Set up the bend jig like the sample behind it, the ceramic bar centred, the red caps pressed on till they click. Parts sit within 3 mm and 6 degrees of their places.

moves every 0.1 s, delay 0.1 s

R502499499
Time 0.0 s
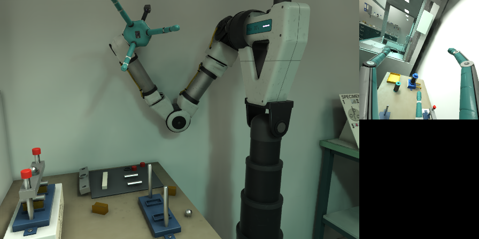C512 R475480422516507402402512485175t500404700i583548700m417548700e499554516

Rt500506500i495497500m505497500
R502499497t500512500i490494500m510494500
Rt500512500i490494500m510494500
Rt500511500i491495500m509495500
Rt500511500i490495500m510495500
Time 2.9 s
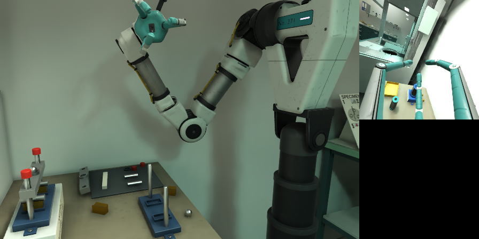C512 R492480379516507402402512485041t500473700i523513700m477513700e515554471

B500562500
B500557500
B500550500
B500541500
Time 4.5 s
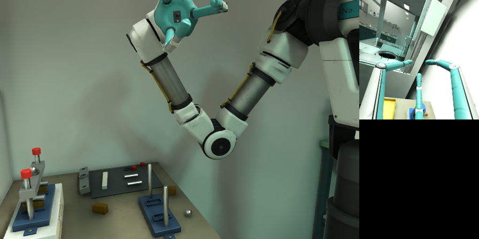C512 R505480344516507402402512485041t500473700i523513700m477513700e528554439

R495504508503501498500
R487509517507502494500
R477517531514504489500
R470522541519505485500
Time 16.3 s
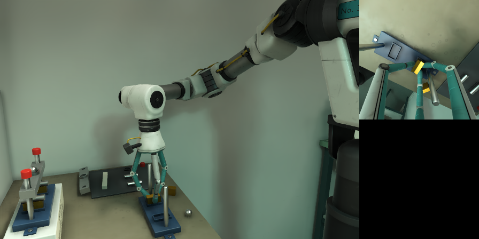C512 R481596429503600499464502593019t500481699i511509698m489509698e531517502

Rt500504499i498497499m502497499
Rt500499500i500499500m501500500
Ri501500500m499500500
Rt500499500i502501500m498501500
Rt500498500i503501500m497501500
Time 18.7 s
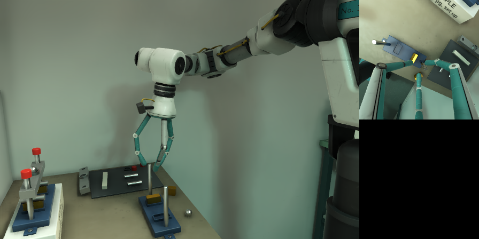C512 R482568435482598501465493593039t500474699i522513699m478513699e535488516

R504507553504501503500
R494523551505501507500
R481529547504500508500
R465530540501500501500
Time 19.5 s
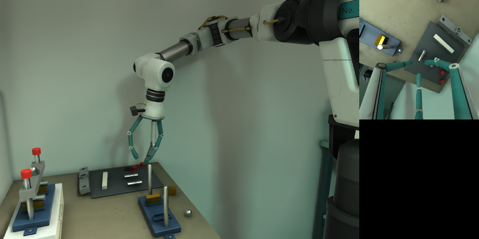C512 R469579463483599504465490593039t500474699i522513699m478513699e538472519

R485528505
R496517500
R500507499
hold
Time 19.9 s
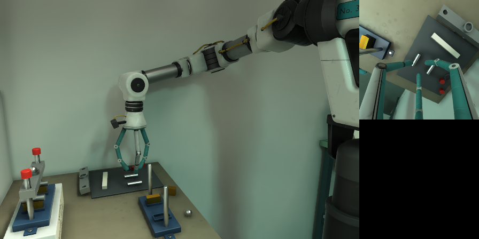C512 R461589466497600498464501593039t500474699i522513699m478513699e536494515

hold
R501499499500500500500
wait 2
R502506497
R502514494500501500500
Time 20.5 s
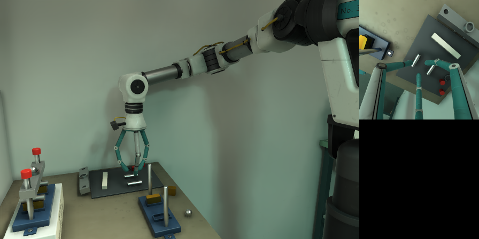C512 R461590466497600499464500593039t500474699i522513699m478513699e536495515

R502521494
R501522495
R501520498
R501517499
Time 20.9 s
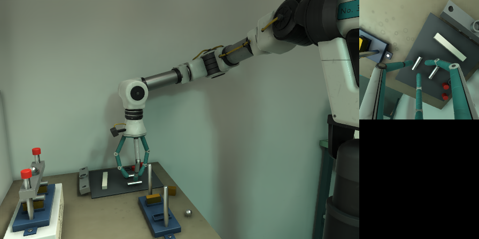C512 R461596465497600499465500594039t500474699i522513699m478513699e536499513

R501510499
hold
hold
Rt500503500i498499500m501500501
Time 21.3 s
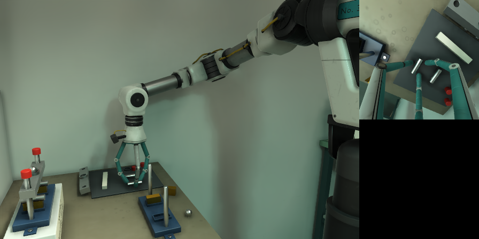C512 R461600465497600499465500594039t500474699i522513699m478513699e535502512

Rt500505500i496498500m503499501
hold
Rt500505500i496498500m503498501
R501501499t500505500i496498500m504498500
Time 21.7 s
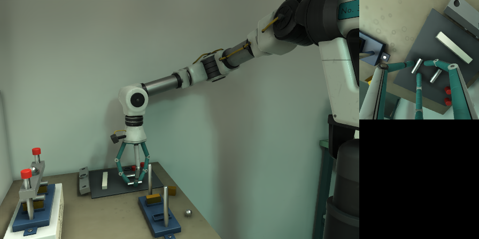C512 R461600465497600499465500594033t500479699i519511699m478512699e535502512

Rt500505500i496498500
Rt500499500i496498500m504498500
Ri496498500m503498500
Ri496497500m503498500
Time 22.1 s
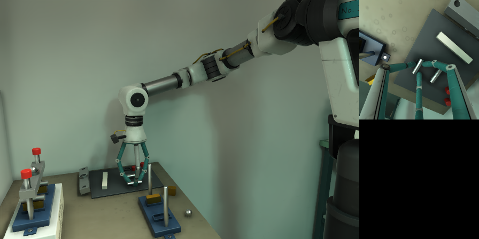C512 R461600465497600499465500594025t500482700i514509699m481511699e535502512

Ri496497500m503498501
Ri496497500m503498501
Ri496497500m503498501
Ri499499500m504498500
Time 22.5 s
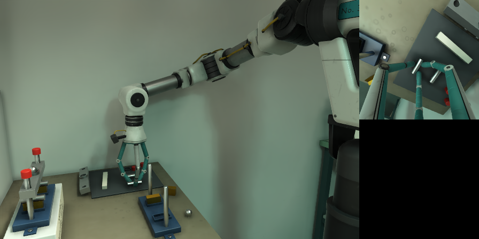C512 R461600465497600499465500594022t500480699i511507700m483509699e535502512

Rm505498500
Rm504498500
Rm504498500
Rm504498500
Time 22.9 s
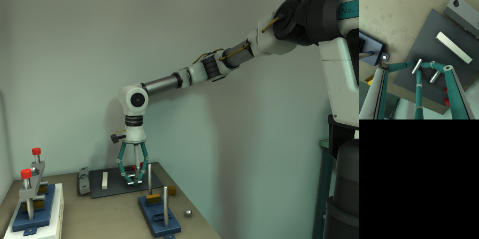C512 R461600465497600499465500594018t500480700i510507700m488507699e535502512

hold
Rm504498500
hold
Rm504497500
Rm504497500
hold
Rm504497500
Rm505497500
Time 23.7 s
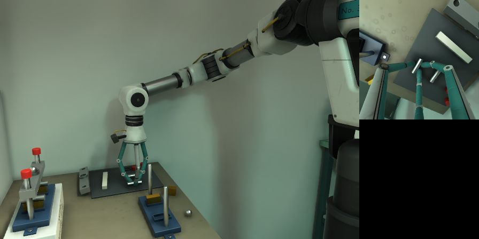C512 R461600465497600499465500594017t500480700i511507700m490506700e535502512

hold
hold
Rm505496500
hold
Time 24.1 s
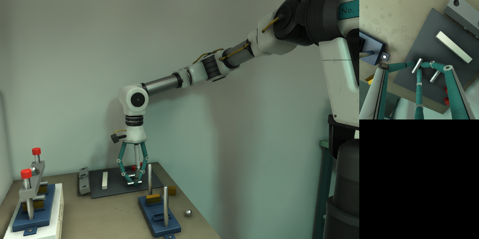C512 R461600465497600499465500594016t500480700i510506700m491506700e535502512

Rm506496499
hold
Rm506496499
hold
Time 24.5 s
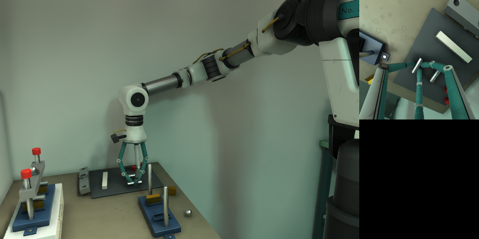C512 R462600465497600499465500594016t500480700i510506700m492506700e535502512

hold
hold
Rm506495499
Rt500501500i498498499m503497499
Rt500509498i489493496m512492495
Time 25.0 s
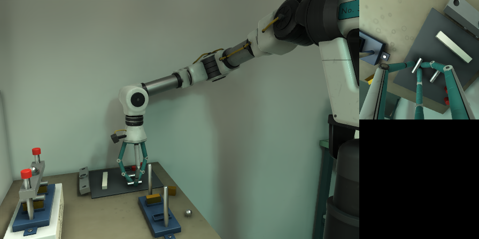C512 R462600465497600499465500594015t500480700i510506700m492506700e535502512

Rt500516495i480488491m520487490
Rt500519493i477485488m524484487
Rm521483488
Rt500517494i479485489
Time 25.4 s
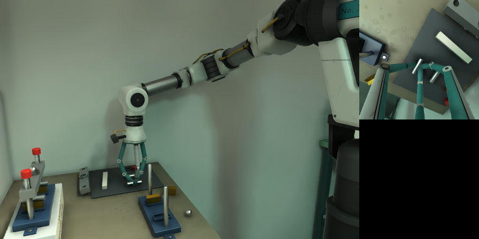C512 R461600465497600499465500594008t500484698i505506698m497506699e535502512

Rm521483488
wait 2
R501497498
R501493498
R502483497
R503471495
R508456488501500503500
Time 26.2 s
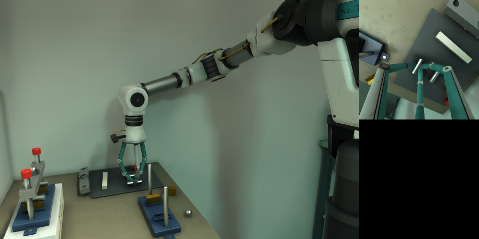C512 R461598465497600499465500594007t500484698i505505698m497505698e535500513

R513449481502500505500m521484489
R520447471503500510500
R525449462503500512500
R527453456501499505500
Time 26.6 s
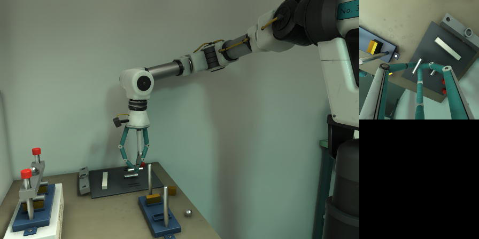C512 R464584460491600501465496594006t500484698i505505698m498505698e536491516

R527458452498499496500
R527467450497500489500
R527479449497500488500
R526504453
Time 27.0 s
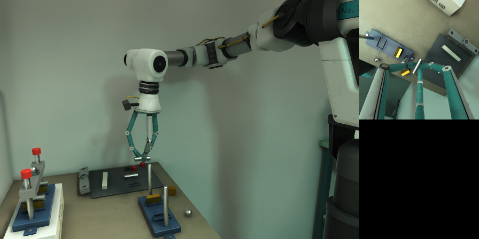C512 R474569443492600500465497593006t500484698i505505698m498505698e532496512

R522529461
R516547473
R510553485
R506547493e508522494
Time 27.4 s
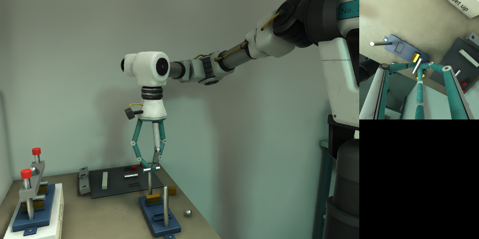C512 R481576431497600499464500593006t500484698i506505698m498505698e530506507

R503536497
R502521498
hold
hold
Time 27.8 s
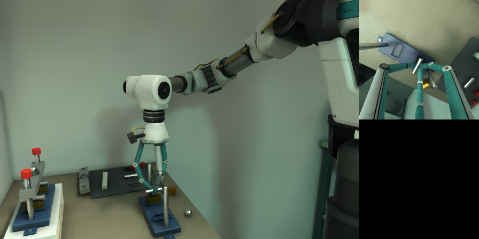C512 R482590429498600499464500593006t500484698i506505698m498505698e531513505

hold
hold
R502500500500502501500
R502501501500504501500
R502503501
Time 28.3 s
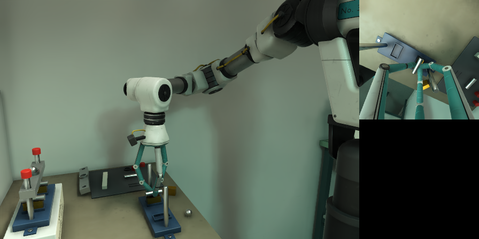C512 R482591429497600499465500594006t500484698i506505698m498505698e532513505

R501504500t500513496i484490492m516488492
Rt500504499i494496498m505496498
Rt500499500i501500500m499500500
Rt500499500i501501500m499501500
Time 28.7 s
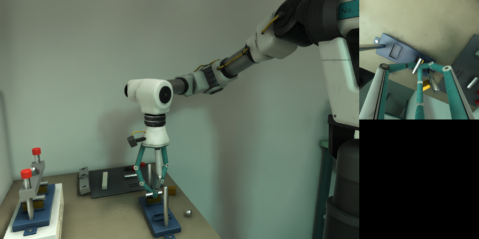C512 R482592430497600499468500595008t500482698i506505699m498505699e532514505

Rt500499500i501501500m498501500
Rt500499500i502501500m497501500
Rt500495500i507504500m492504501
Rt500492500i513507500m484507501
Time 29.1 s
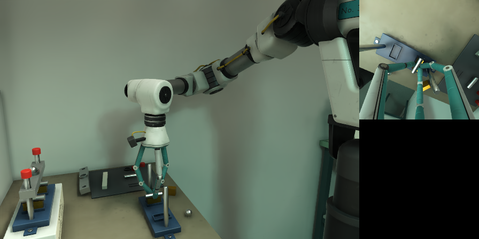C512 R482592430496600499468500595012t500480699i508506698m496506698e532514505

Rt500494501i514507501m481508502
Rt500498501i508503501m481507502
Rt500502501i501500501m495501501
Rt500503500i498499500m503498500
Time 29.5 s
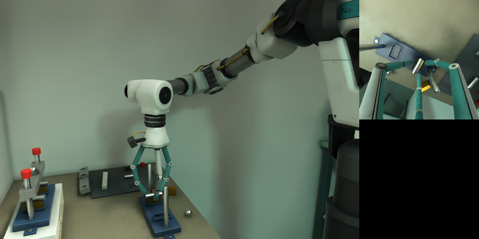C512 R482593430497600499468500595040t500474700i522512699m475514700e532514505

Rt500504500i498499500
hold
hold
hold
R501486499
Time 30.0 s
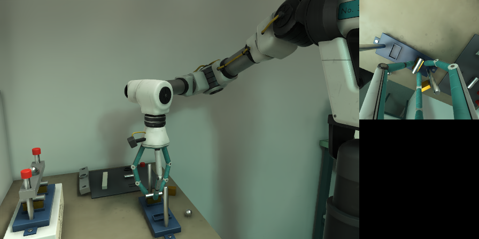C512 R482592430497600499468500595032t500478700i520512699m480512700e532514505

R502472500t500497500i502501500m498501500
R502453501t500495500i504502500m497502500
R504443504500502500500m497502500
R506445507500513501500i502501500
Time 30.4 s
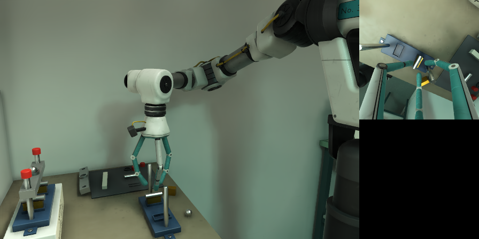C512 R482583430496600499468500595039t500474700i522513699m478513700e531511506

R508456509499526502500
R508470508499539502500
R507480507498547503500
R506487506498552503500e508490509
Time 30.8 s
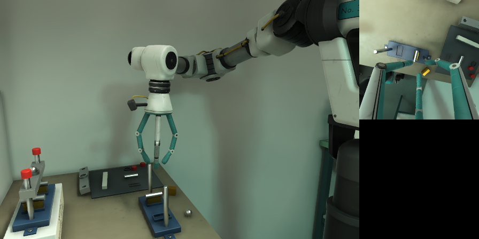C512 R484568433493600500506501600041t500473700i523513699m477514700e532501511

R507491506497553503500e510491509
R507493507497554504500
R507494507496554504500
R507495506496554504500
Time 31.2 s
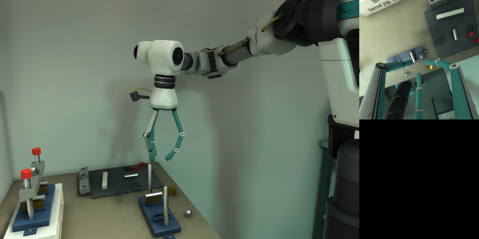C512 R485566436490599501556505582041t500473700i523513699m477514700e534499513

R506496507495553504500
R506497506494553505500
R507499507494553505500e511484510
R507499506493553505500
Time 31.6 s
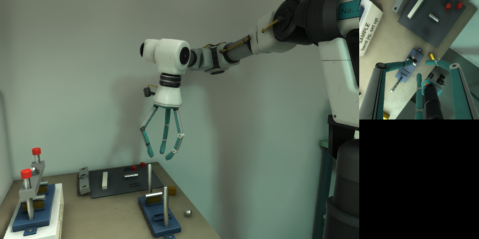C512 R487565439486599502593513534041t500473700i523513699m477514700e537495515

R507500506493553505500
R506501506492553505500e512492507
R506502505492553506500
R506503505491553506500
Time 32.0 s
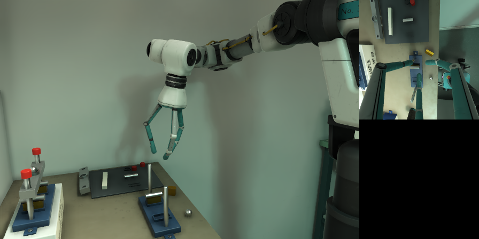C512 R489565441482598504594519472041t500473700i523513699m477514700e540492518

R507503505491553506500
R506504506490553506500
R506505506490553507500
R506507506490553507500
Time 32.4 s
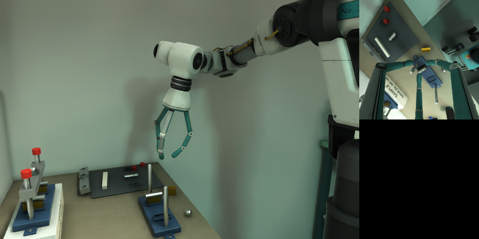C512 R490567444478597505559518421041t500473700i523513699m477514700e546498518

R506509505489552507500
R506512505489551507500
R507518506489547507500
R507533507492533505500
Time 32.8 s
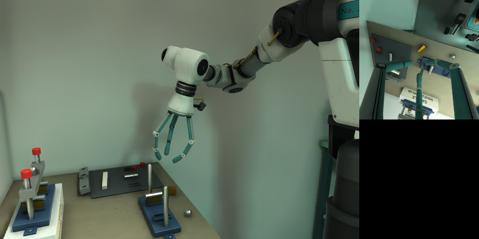C512 R492571446473596507495506400041t500473700i523513699m477514700e558517514

R507546508e539523495
R506547506e531513498
R504539503e521507498
R502523500
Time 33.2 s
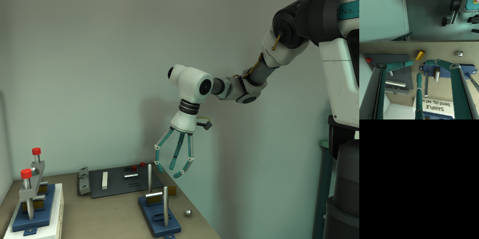C512 R493585449473596508480502402041t500473700i523513699m477514700e567524513

hold
R501502499500500501500
hold
hold
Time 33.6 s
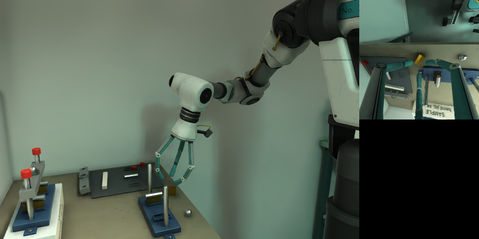C512 R493589449472596508480502402041t500473700i523513699m477514700e569525512

hold
R500507499
R499515499
R499521499
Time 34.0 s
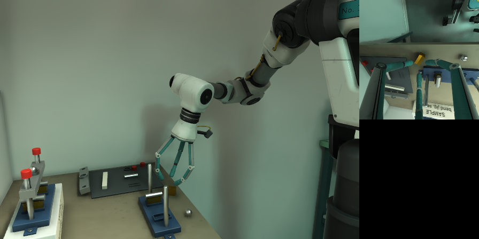C512 R493590449472596508480502402041t500473700i523513699m477514700e570525512

R500522499
R500520500
R501517499500499500500
R501510499
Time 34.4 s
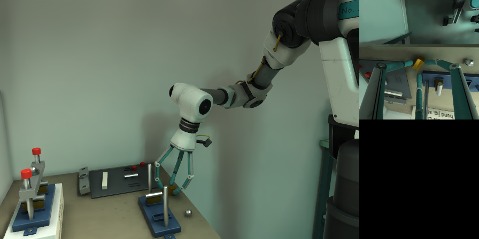C512 R493598449472596508480502402041t500473700i523513699m477514700e572528511

hold
hold
Rt500503500i498499500m503498500
Rt500509500i493496500m508495500
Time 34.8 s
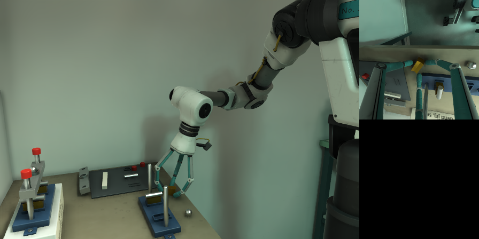C512 R493600449472596508481502402041t500473700i523513699m477514700e572528510

Rt500512500i490494500m511494500
Rt500502499i498499499m503498499
R501499499t500505498i495497498m505496498
Rt500507497i494495497m506494497
hold
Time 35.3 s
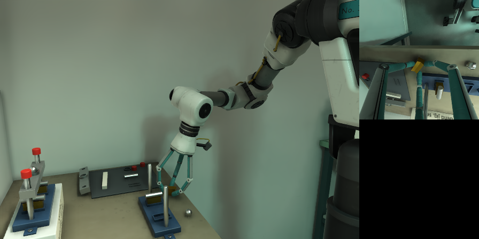C512 R493600449472596508481502402025t500480699i516510699m485510699e572528510

Rt500509498i495495499m506494498
Rm505494498
Rt500508498i497495499
Ri497494498
hold
Ri498494499m503493498
R501493499
R501481499e495491506
R500465496e489489507
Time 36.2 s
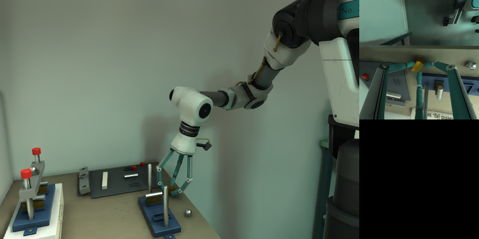C512 R493600449472596508481502402022t500480699i514509699m487509699e572528510

R500451490e480489505
R499445478501497499500i494496498m506495498e467493499
R497448464502490497500e450497491
R496460450503481495500
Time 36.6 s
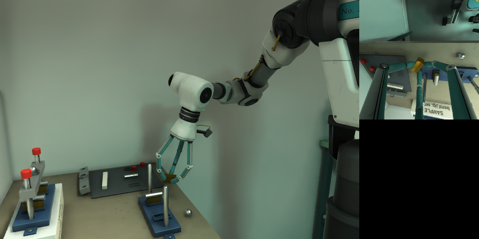C512 R493586446472596508482502402022t500480699i514509699m487509699e566526511

R495475440503473494500e434504474
R496491435505469495500e434501470
R497504433507467498500e437499467
R498518440507472501500e452504466
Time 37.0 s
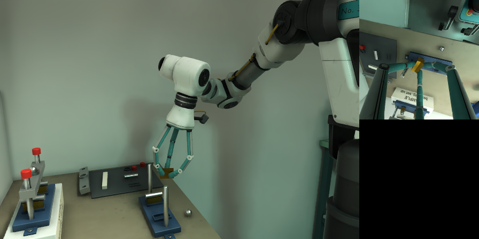C512 R491577428476597505508507401020t500480699i512509698m489509699e544528503

R498532451506479502500i497495498m504494498e472512470
R500538466503488501500
R501536481
R501526492500498500500
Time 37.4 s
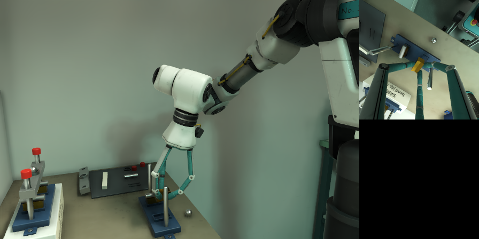C512 R490586410474596506535515407020t500480699i512509698m489509699e531532491

R502514498
Ri498494499m503493498
hold
hold
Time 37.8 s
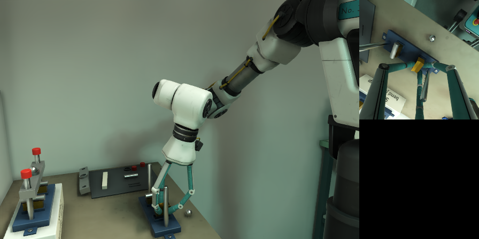C512 R490593408474596505536515408020t500480699i512509698m488509699e533534490

hold
R500499499500502500500
R499499498500503499500
R499500498
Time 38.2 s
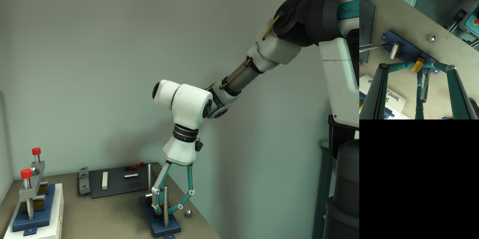C512 R490593408474596505535514408020t500480699i512509698m488509698e533534490

R500501499
R501502499501501500500
R501502499
R501501498500500500500
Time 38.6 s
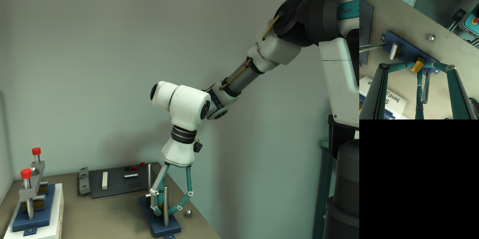C512 R490594408475597506534515407020t500480699i512509698m488509698e533535489

R500500497499500500500
R500500497497500501500
R500500499495500501500
R501501501493500501500
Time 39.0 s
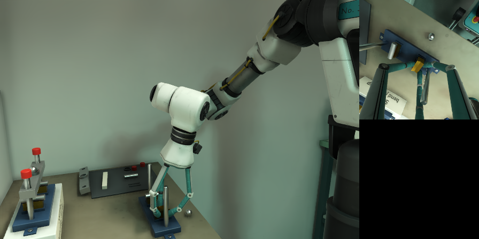C512 R489594407475597505533513407020t500480699i512508698m489509698e533535488

R501501502492500501500i499495498m502493498
R502501503492500501500
R502501503493500501500
hold
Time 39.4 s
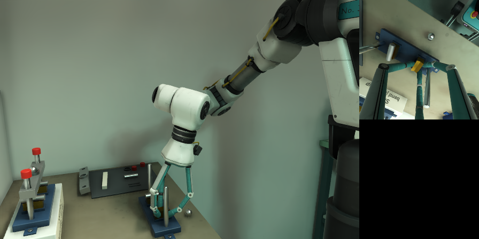C512 R489595408474597496533505406020t500480699i513508698m489508698e536532494

hold
hold
hold
Rt500507498i499497500m501495499
R501499500t500502500i500499500m500498500
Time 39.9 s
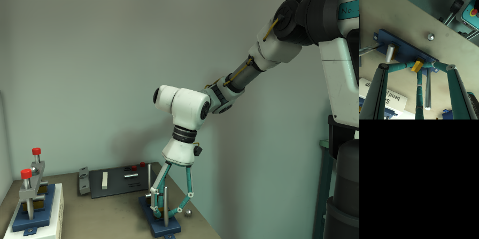C512 R489596408474596493533503406020t500480699i513508698m489508698e538531497

Rt500499500i501500500m499500500
Rt500499500i501500500m499501500
Rt500498500i502501500m498501500
Rt500498500i503501500m497501500
